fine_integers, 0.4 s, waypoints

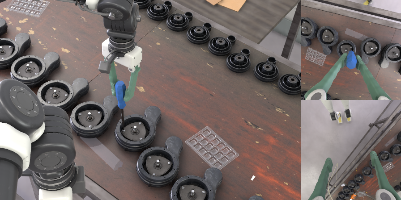R 425 86 405, 0 0 -100, 0 100 0, 124. L 566 561 196, -1 -12 -99, -75 65 -7, 23. Camera 503 -343 1241, 10 64 -77, 99 -12 3
42452,8609,40530,32,31395,21,12400,56637,56087,19611,12716,-28057,1603,2303

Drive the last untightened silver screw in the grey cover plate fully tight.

42447,8598,40531,27,31396,25,12400,56474,56263,19682,3746,-30933,1817,0
